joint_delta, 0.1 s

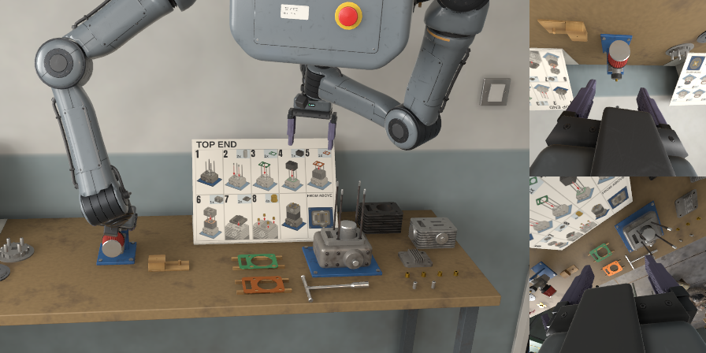R joints 16 -6 -53 89 35 -106 19, 386 66 332, 0 0 -100, 0 -100 0, 94. L joints -36 52 -66 81 76 -16 -117, 75 489 184, 73 37 -57, -34 93 17, 76. Torso joints 757. Base. Camera -1300 -181 927, 90 20 -38, 23 -97 3

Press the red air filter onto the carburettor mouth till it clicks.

R500500500499500501500500 L490498513504499508495500 T501 B500500500
